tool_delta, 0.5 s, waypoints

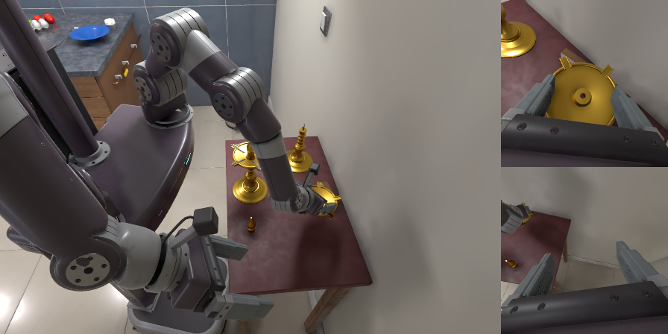R 1 415 149, 77 63 10, 34 -28 -90, 94. L 220 674 488, 57 65 50, 66 -2 -75, 87. Base. Camera 795, 1 74 67, 100 -1 0

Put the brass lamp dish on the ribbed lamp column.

R500500500500500500500 L595415499510501492507 B500500500
